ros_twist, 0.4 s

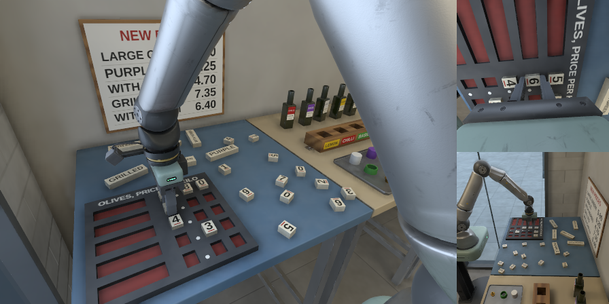R 481 175 30, 0 0 -100, 100 -2 0, 29. Base. Camera 53 264 413, 76 -42 -50, -47 -88 2

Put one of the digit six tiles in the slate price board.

twist: {linear: {x: 0.000, y: 0.000, z: -0.003}, angular: {x: 0.00, y: 0.00, z: 0.00}}
gripper: {position: 0.044}
cmd_vel: {linear: {x: 0.000, y: 0.000}, angular: {z: 0.000}}
